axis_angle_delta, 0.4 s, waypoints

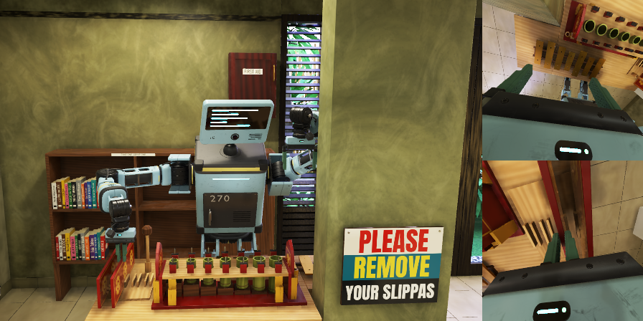R 466 -452 870, 0 0 -100, 0 -100 0, 11. L 430 266 1233, 0 0 -100, 0 -100 0, 110. Base. Camera 2088 -91 1538, -98 7 -17, 7 100 1

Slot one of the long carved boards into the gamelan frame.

right position: 0.0 0.0 14.3; rotation: 0.07 0.26 -0.96 0.5; gripper: 0.0
base: 0.0 0.0 0.0
